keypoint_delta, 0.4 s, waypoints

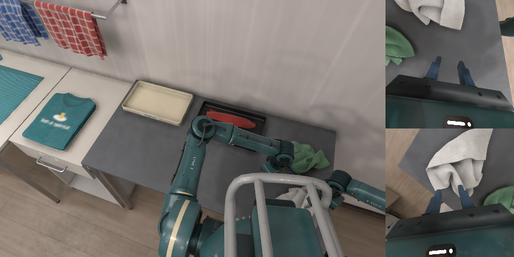R 467 1024 324, 0 100 0, -64 0 77, 40. L 298 995 425, 0 100 0, -90 0 -43, 40. Base. Camera 1122, -2 83 56, 100 3 0

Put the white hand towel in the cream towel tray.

R500501500 L500500500 B490458500
